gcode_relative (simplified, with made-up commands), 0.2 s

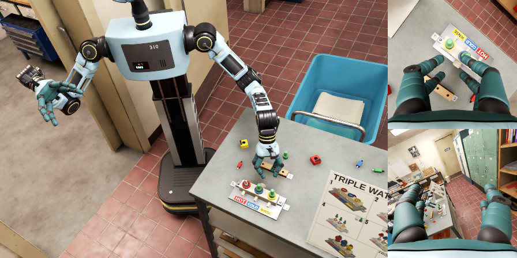R 474 -214 1408, 65 75 -7, 69 -63 -35, 112, tips 19 -66 131, 19 66 131, -19 66 131, -19 -66 131. L 512 443 1000, 44 -1 -90, 12 -99 7, 29, tips 19 23 131, 19 -23 131, -19 -22 131, -19 23 131. Base. Camera 1210 337 2080, -65 -13 -75, -3 99 -15

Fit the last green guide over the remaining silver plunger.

T2 G91 G1 X-35.5 Y25.4 Z-1.1 A0.9 B0.5 C4.4 S29.1
